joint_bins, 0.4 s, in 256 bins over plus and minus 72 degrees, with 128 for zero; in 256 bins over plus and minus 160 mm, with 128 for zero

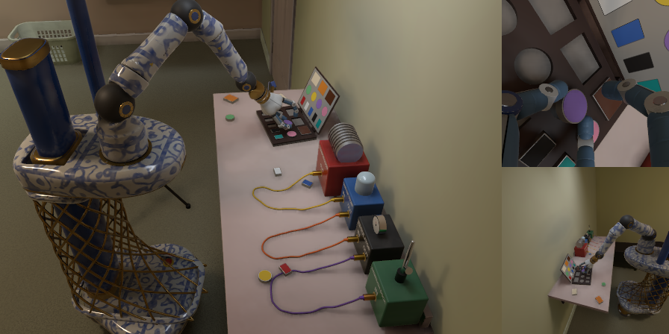R joints -56 54 -15 100 41 -13 46, 551 391 48, 63 23 -74, 66 -66 36, 40, tips 0 -29 147, 24 14 146, -24 14 147. Torso joints 589. Base. Camera 573 -1028 1002, -9 76 -65, 99 12 0

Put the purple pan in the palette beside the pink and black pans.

131 130 132 129 125 121 130 68 128 128 128 128 128 128 128 128 128 128 128 128 128
